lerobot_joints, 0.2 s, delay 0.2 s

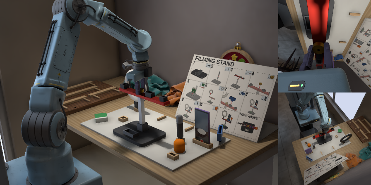R joints -35 32 -30 100 3 62 53, 553 123 204, 0 0 -100, 95 30 0, 27. Torso joints 526. Base. Camera -407 -1090 738, 58 74 -33, 77 -63 -7
{"j1.pos": -35.1, "j2.pos": 32.4, "j3.pos": -30.1, "j4.pos": 99.9, "j5.pos": 2.9, "j6.pos": 62.0, "j7.pos": 52.8, "grip.pos": 38, "t1.pos": 525.8, "forward.pos": 0.0, "left.pos": 0.0, "turn_left.pos": 0.0}

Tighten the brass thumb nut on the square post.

{"j1.pos": -43.5, "j2.pos": 35.6, "j3.pos": -44.7, "j4.pos": 101.0, "j5.pos": 11.8, "j6.pos": 65.5, "j7.pos": 88.1, "grip.pos": 0, "t1.pos": 524.3, "forward.pos": -0.1, "left.pos": 0.0, "turn_left.pos": 0.0}
